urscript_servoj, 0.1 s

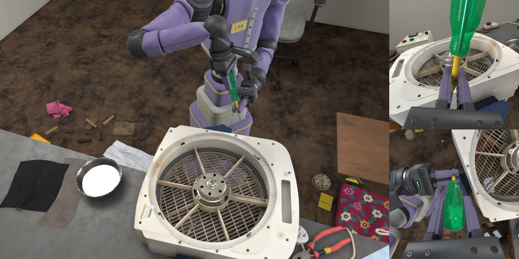R joints 70 73 -47 137 -90 91 26, 299 -180 1026, 27 20 -94, 58 -82 0, 27. L joints 7 1 -46 102 38 -15 127, 326 -160 925, 58 -82 0, -78 -55 -31, 7. Torso joints 362. Camera 843 -578 1636, -55 28 -78, 45 89 0
servoj([1.2176, 1.2750, -0.8168, 2.3863, -1.5632, 1.5796, 0.4466]) # right
rq_move(154) # right
servoj([0.1152, 0.0092, -0.7961, 1.7746, 0.6574, -0.2654, 2.2096]) # left
rq_move(228) # left
set_torso([0.362])

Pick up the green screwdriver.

servoj([1.2180, 1.2741, -0.8177, 2.3884, -1.5688, 1.5809, 0.4493]) # right
rq_move(255) # right
servoj([0.1147, 0.0133, -0.7970, 1.7764, 0.6648, -0.2611, 2.2126]) # left
rq_move(141) # left
